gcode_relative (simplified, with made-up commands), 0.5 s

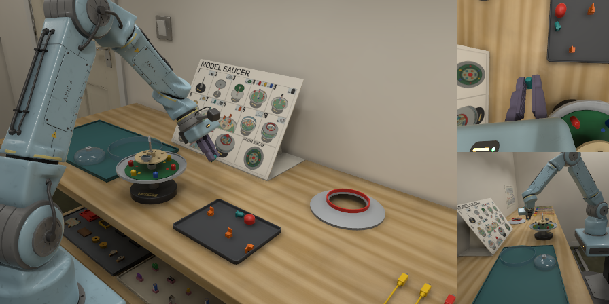R 547 23 110, 14 -57 -81, -97 -23 -1, 11. Base. Camera -133 -666 552, 67 62 -41, 68 -74 0

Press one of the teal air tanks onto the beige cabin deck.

G91 G1 X-55.4 Y108.6 Z23.1 A-26.7 B-6.1 C12.0 S0.0
